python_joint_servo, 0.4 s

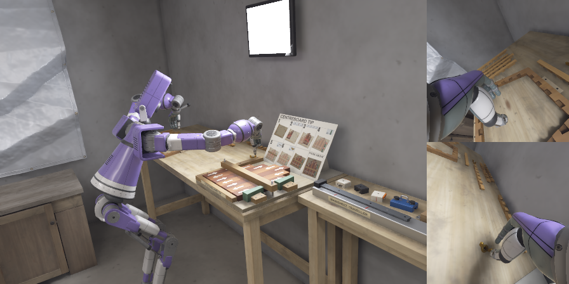R joints 116 40 -74 50 104 -69 -45, 679 -262 46, 1 0 -100, 63 78 1, 7, tips 15 31 124, 15 62 125, 6 44 74, -10 40 67. L joints 166 57 -122 117 89 -115 138, 439 336 152, 0 0 -100, 2 -100 0, 46, tips 15 -16 124, 21 -77 126, 4 -78 125, -12 -78 122. Torso joints 350. Base. Camera -451 -1859 703, 45 85 -28, 86 -49 -10
right.servo_j([2.022, 0.696, -1.291, 0.880, 1.820, -1.199, -0.789])
right.gripper.move(0.007)
right.move_thumb(0.015, 0.031, 0.124)
right.move_index(0.015, 0.062, 0.125)
right.move_middle(0.006, 0.044, 0.074)
right.move_ring(-0.010, 0.040, 0.067)
left.servo_j([2.895, 0.998, -2.129, 2.034, 1.556, -2.013, 2.415])
left.gripper.move(0.046)
left.move_thumb(0.015, -0.016, 0.124)
left.move_index(0.021, -0.077, 0.126)
left.move_middle(0.004, -0.078, 0.125)
left.move_ring(-0.012, -0.078, 0.122)
torso.move(0.350)
base.move(0.000, 0.000, 0.000)

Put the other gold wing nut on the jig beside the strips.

right.servo_j([1.974, 0.693, -1.280, 0.874, 1.815, -1.163, -0.815])
right.move_index(0.015, 0.063, 0.125)
right.move_middle(0.006, 0.044, 0.075)
right.move_ring(-0.010, 0.040, 0.066)
left.move_index(0.021, -0.078, 0.126)
left.move_middle(0.004, -0.078, 0.126)
